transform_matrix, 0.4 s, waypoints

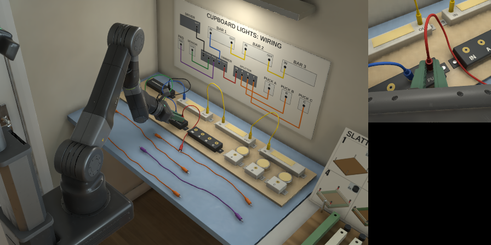R 644 116 56, 72 -35 -60, -44 -90 0, 12. Camera -469 -955 1233, 57 54 -61, 69 -72 1
matrix: 0.536 -0.435 0.723 0.644 -0.258 -0.900 -0.350 0.116 0.803 0.001 -0.595 0.056; gripper: 0.012

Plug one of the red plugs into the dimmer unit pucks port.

matrix: 0.550 -0.435 0.713 0.645 -0.263 -0.900 -0.347 0.116 0.793 0.003 -0.609 0.055; gripper: 0.024
